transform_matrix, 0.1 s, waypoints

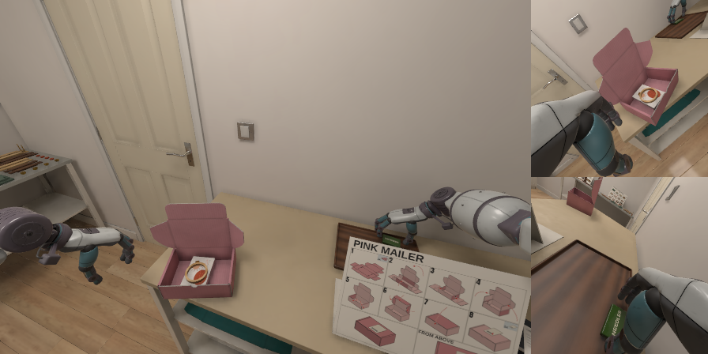R 723 -644 844, 0 0 -100, 60 80 0, 80, tips 22 9 153, 30 108 154, 6 110 154. L 610 384 986, -8 4 -100, -82 57 9, 62, tips 21 -17 154, 30 -99 155, 6 -99 155. Base. Camera 153 -12 1543, 85 -11 -52, -13 -99 0
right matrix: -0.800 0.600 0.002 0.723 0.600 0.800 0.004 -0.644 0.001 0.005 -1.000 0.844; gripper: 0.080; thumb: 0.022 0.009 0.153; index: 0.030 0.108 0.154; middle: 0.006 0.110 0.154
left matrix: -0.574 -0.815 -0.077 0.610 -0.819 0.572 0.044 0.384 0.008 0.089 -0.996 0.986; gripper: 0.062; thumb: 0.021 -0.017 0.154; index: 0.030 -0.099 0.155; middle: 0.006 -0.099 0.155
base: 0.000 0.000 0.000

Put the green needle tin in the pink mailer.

right matrix: -0.800 0.600 0.004 0.723 0.600 0.800 0.000 -0.644 -0.003 0.003 -1.000 0.828; gripper: 0.079; thumb: 0.021 0.008 0.153; middle: 0.006 0.108 0.154
left matrix: -0.569 -0.818 -0.081 0.610 -0.822 0.568 0.038 0.385 0.015 0.088 -0.996 0.986; gripper: 0.063; thumb: 0.022 -0.016 0.153; index: 0.030 -0.100 0.155; middle: 0.006 -0.100 0.155
